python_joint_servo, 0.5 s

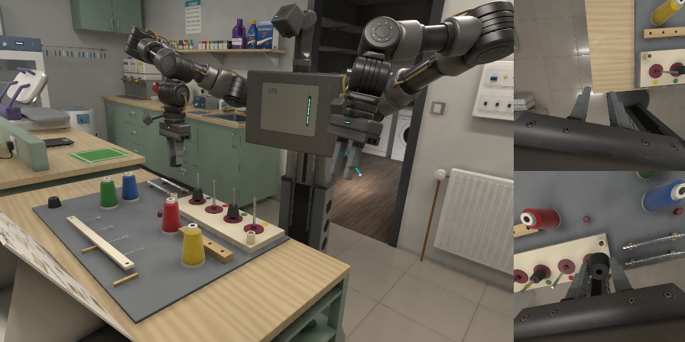R joints 121 37 -116 129 -70 15 11, 425 -250 182, 1 -1 -100, -20 -98 1, 34. L joints 136 48 -122 123 -69 19 -46, 472 310 266, 19 -10 -98, -48 -88 0, 30. Torso joints 777. Base. Camera 1160 506 476, -82 -49 -30, -53 85 4
right.servo_j([2.107, 0.644, -2.019, 2.254, -1.227, 0.254, 0.185])
right.gripper.move(0.034)
left.servo_j([2.374, 0.844, -2.123, 2.149, -1.196, 0.323, -0.797])
left.gripper.move(0.030)
torso.move(0.777)
base.move(0.000, 0.000, 0.000)

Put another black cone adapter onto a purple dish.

right.servo_j([2.047, 0.376, -1.905, 2.345, -1.157, 0.216, 0.565])
right.gripper.move(0.000)
left.servo_j([2.373, 0.843, -2.123, 2.151, -1.195, 0.322, -0.794])
